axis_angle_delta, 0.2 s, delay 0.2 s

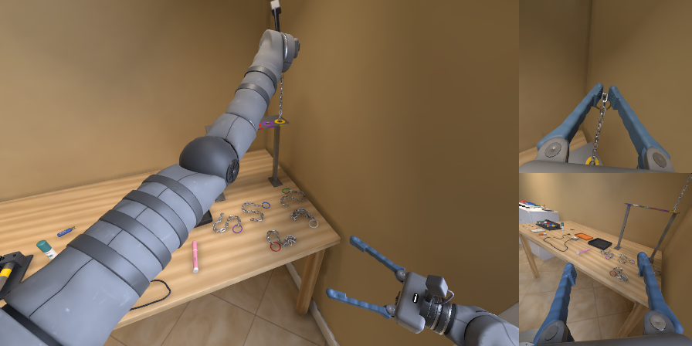R 430 -121 219, 45 88 -12, 86 -39 33, 124. L 945 103 621, 100 2 -3, 2 -100 0, 11. Camera 106 17 702, 79 16 -59, 20 -98 0

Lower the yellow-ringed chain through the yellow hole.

right position: 0.0 0.0 0.0
left position: 0.0 0.0 -8.8; rotation: -0.03 1.00 0.00 8.9; gripper: 0.0
